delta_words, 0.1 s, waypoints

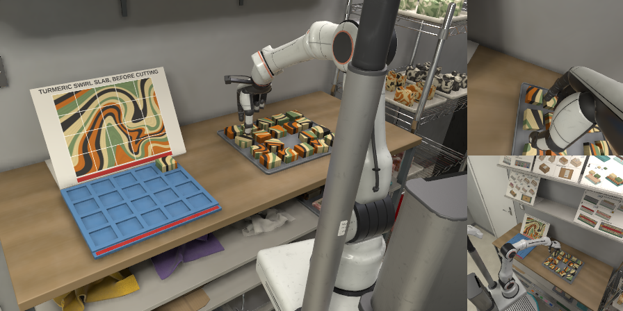R 63 630 1262, -2 100 -1, -18 1 98, 52, tips 21 16 177, 21 117 178, 9 62 105, -14 57 94, -30 55 84. Base. Camera 724, 2 52 86, 100 -4 0

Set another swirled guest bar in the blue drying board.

R right 41 down 8 away 29 cw 11 tipright 1 open 1t500500500i500500500m500500499r500500500l500500500 B500501500
